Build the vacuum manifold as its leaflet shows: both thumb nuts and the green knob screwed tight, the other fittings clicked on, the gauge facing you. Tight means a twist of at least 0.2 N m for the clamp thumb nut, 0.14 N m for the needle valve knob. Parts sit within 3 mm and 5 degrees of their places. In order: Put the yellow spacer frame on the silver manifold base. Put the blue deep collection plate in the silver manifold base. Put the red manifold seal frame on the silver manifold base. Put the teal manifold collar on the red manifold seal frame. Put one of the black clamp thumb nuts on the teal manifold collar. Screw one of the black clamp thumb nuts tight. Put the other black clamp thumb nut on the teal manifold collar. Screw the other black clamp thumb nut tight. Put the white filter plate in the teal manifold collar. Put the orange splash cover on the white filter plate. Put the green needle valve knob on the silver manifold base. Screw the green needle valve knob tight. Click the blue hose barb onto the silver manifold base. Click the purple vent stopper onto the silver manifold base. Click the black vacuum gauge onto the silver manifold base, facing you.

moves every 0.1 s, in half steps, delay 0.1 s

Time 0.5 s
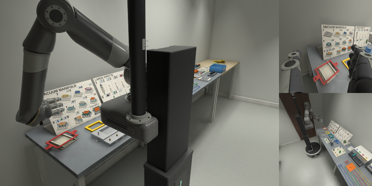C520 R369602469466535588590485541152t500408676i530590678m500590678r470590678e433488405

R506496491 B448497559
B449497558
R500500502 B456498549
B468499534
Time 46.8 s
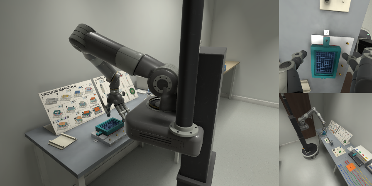C520 R458642532500600499580500440113t500428676i530621661m500563678r470625657e438511455

R574500602502496500500t500508500m500488500
R567502594502496500500t500509499m500488500
R560506581t500509500m500488500
R548508566502498500500t500509500m500488500e528530556
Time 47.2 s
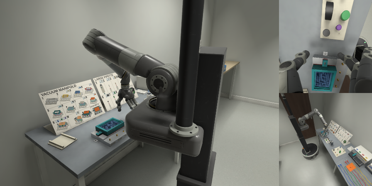C520 R474643553500600499582499442089t500437676i530621661m500549678r470625657e446516475

R539510552502498500500t500510500m500488500
R527512538t500510500m500488500
R516514521t500509500m500489500
R506510509t500511500m500495500
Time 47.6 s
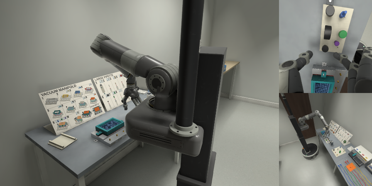C520 R482645563500600500582500443064t500447676i530621661m500534678r470625657e452522485

Rt500512500m500497500
Rt500512500
Rt500512500
Rt500502499m500495499
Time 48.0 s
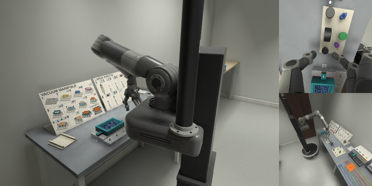C520 R482646564500600500582500443047t500460676i530621661m500530678r470625657e452523487

Rt500509497i500501499m500484495r500497502
Rt500503500i500504496m500499500r500500499
R500504500500498500500t500510498i500502498m500491497r500499501
R500514500t500499501i500505495m500507502r500503498
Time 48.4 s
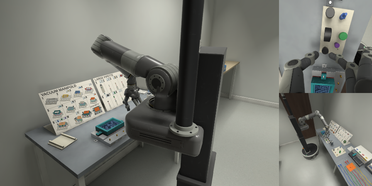C520 R482646564500600500582500443032t500467675i530620662m500522676r470623658e452523487

R500522500t500501501i500505496m500507502
R500526500
R500524500
R500518500i500504496
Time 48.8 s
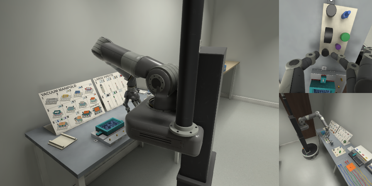C520 R482651564500600500583500444036t500469676i530622660m500528678r470624657e452526488

R500510500
Ri500503497
Ri500504496
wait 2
Rt500509500i500503497m500491500
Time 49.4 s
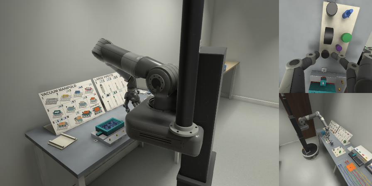C520 R482653564500600500583500444036t500469676i530622660m500528678r470624657e452528488

Rt500502499m500497499
Rt500509497i500501499m500487496r500498502
Rt500505500i500504497m500495500r500500499
Rt500503501m500502501
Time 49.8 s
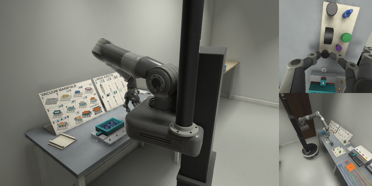C520 R482653564500600500583500444023t500475675i530620661m500521677r470623658e452528488

Rt500504499i500502498m500494498r500501499
Rt500510496i500496503m500481492r500499501
Rt500516493i500493506m500472487r500496503
Ri500492506m500474489r500493506
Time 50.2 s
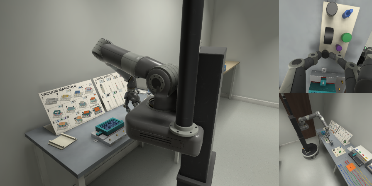C520 R482653564500600500583500444020t500476675i530621660m500520677r470619662e452528488

Rt500517494i500492506m500473489r500492506
Ri500492506r500495504
Ri500492505r500496502
Ri500492505r500497502
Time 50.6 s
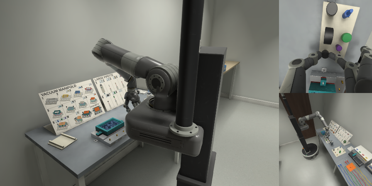C520 R482653564500600500583500444020t500477675i530611668m500519677r470611668e452528488

R500494500i500492505
R500486500i500492505
R499476496500496500500
R494468489500490500500
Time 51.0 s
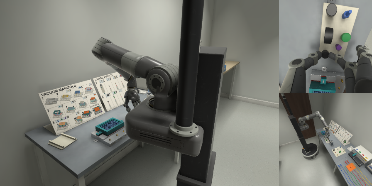C520 R482651564500600500583500444020t500477675i530601674m500519677r470605672e452527488

R482464476500478500500
R469462459500462500500
R458464441500450498500
R450468429500440498500
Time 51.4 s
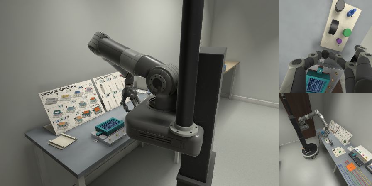C520 R477643557500600501593500463020t500477675i530599675m500519677r470606672e450520482

R450476429498438498500
R455484436498444498500e475478440
R463494448498452500500
R469500457500462500500
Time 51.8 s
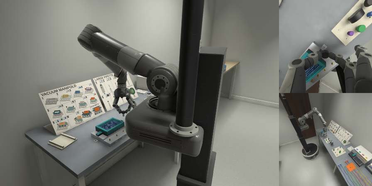C520 R467638543501600501600499507020t500477675i530599675m500519677r470606672e443512467

R479506470500474500500
R487510483498486500500
R495508493498494500500
hold
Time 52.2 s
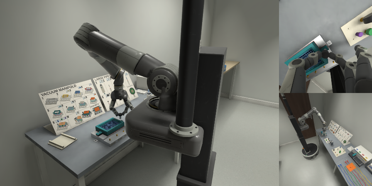C520 R463640537501600501597499524020t500477675i530599675m500519677r470606672e441510461

R500500500
hold
hold
R500504498
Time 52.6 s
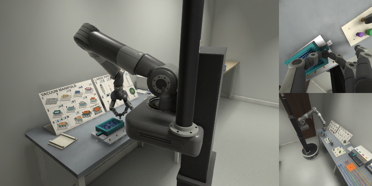C520 R463640537501600501597499524020t500477675i530599675m500519677r470606672e441510462

R502508498502500500500
R502512498
R500512500
R500508500
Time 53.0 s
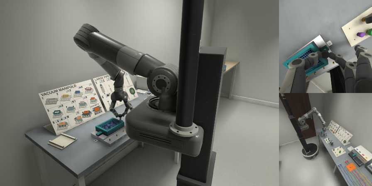C520 R463642537501600501597499524020t500477675i530599675m500519677r470606672e441511462

R500506500500504500500
R500504500500530500500
R500502500500550500500
R500502500500538500500
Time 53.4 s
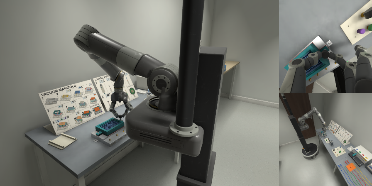C520 R463643537501600501600499510020t500477675i530599675m500519677r470606672e441512462

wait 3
Rt500509497m500486495r500501499
R500504500t500499500m500499500r500501500
Rt500498500m500501500r500501500
Rt500497500m500502500
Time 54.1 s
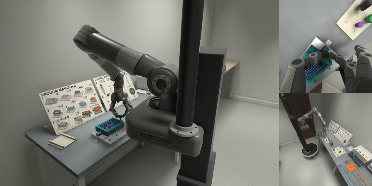C520 R463643537501600501600499499021t500476675i530599675m500520677r470604673e440512462

Rt500497500m500503500
Rt500495500i500507496m500506500r500505497
Rt500496500i500514491m500506500r500512491
Ri500519487r500509494
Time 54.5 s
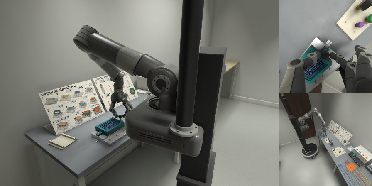C520 R463644537501600501600499499029t500472675i530601674m500524677r470606672e440513462

R501500496r500513490
R505502474i500512491m500501501r500510492
R511502455498500502500i500507494
R517500467r500504497
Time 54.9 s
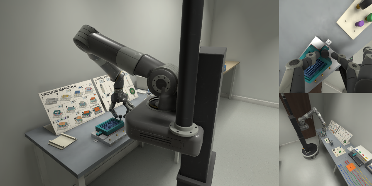C520 R463644535501600501600499499036t500470675i530620661m500528678r470621661e440512461

R522500492i500502498
R515500525
R507500548i500501499
R501500559e505526536
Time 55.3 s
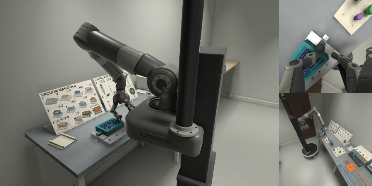C520 R467644532500600500600500499036t500469675i530624658m500529678r470623658e441510462

R500500565t500503500
R478502543500502500500t500506500r500502498
R449500509t500504500
R456500473t500501500
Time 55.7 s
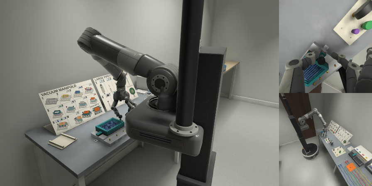C520 R465644544500600500600500499037t500468676i530624657m500529678r470623658e442515468

R481500452
R499500441
R504500438m500495499
R526500460m500494499
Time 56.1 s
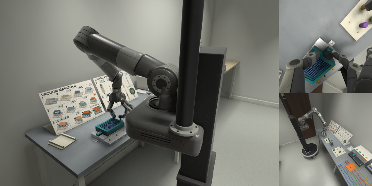C520 R460644535500600500600500498041t500469676i530624657m500533679r470623659e440513461

R552500492m500498499
R544500527
R517500550
R501500559
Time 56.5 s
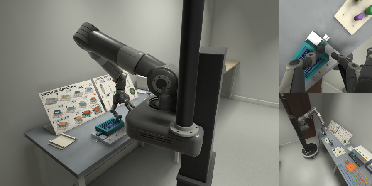C520 R467644532500600500600500499036t500469676i530624657m500528678r470623659e441510462

R500500563t500504499
R478502541t500506499e496524511
R448500508
R454500473t500501500
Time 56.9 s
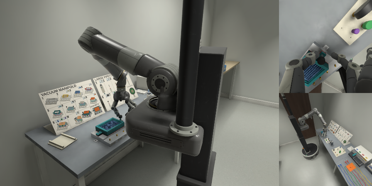C520 R465644544500600500600500498037t500468676i530624657m500528678r470623659e442515468

R483498452
R501498441
R502502437
R526500460m500494499
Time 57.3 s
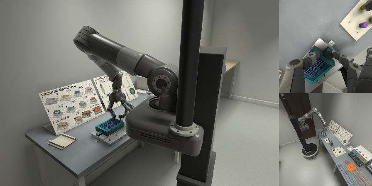C520 R460644535500600500600500498040t500470676i530624657m500533679r470623659e440513461

R554500492m500498500
R546500527
R517500548
R501500559
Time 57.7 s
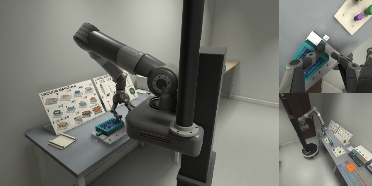C520 R467644532500600500600500499036t500469676i530624657m500528678r470623659e441510462

R500500565
R478502543t500506499
R449500509t500504499
R455500471t500501499e480502464
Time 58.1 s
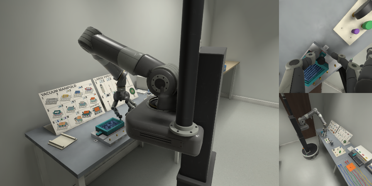C520 R465644544500600500600500498037t500468676i530624657m500528678r470623659e443514468

R481500452
R499500443
R504500438
R526500460m500494499
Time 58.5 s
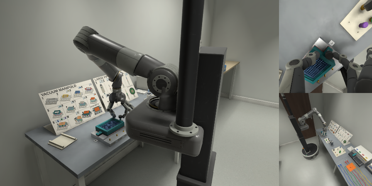C520 R460644535500600500600500498040t500469675i530624657m500533679r470623659e439513461

R552500492m500498499
R544500527
R517500550m500501500
R501500559
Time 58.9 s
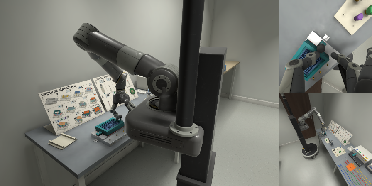C520 R467644532500600500600500499036t500469675i530624657m500528678r470623659e441511462

R500500563t500504500
R478502541t500506500
R449500509t500504500
R454500473t500501500
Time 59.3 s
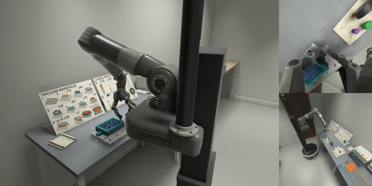C520 R465644544500600500600500498037t500469676i530624657m500529678r470623659e442515468

R481500452
R499500443
R503500440m500494499e489482459
R526500460m500493499
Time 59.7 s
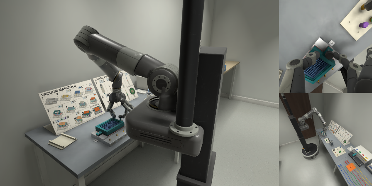C520 R460644535500600500600500498041t500470676i530624657m500533679r470623659e440512461

R552500492m500497500
R546500527m500500501
R517500548m500501500
R501500559
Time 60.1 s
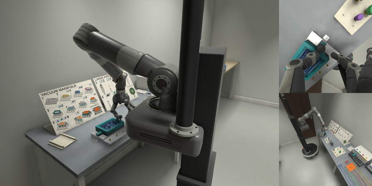C520 R467644532500600500600500499036t500469676i530624657m500528678r470623659e441511462

R500500565
R478502543t500506499
R449500509
R455500471t500501500
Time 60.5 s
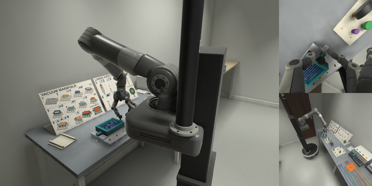C520 R465644544500600500600500498037t500468676i530624657m500528678r470623659e442515468

R481500452
R499500443
R500500439m500495499
R509498465m500494499
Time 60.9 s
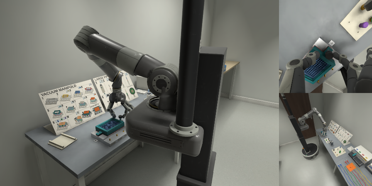C520 R460644536500600500600500498041t500470676i530624657m500533679r470623659e440512461

R522500500
R521500528m500499500e504512521
R511500539
R503500525m500501500
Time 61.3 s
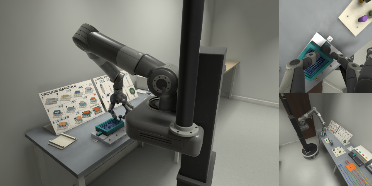C520 R462644533500600500600500498035t500469676i530624657m500528678r470623659e440512461

R502500509
hold
hold
hold
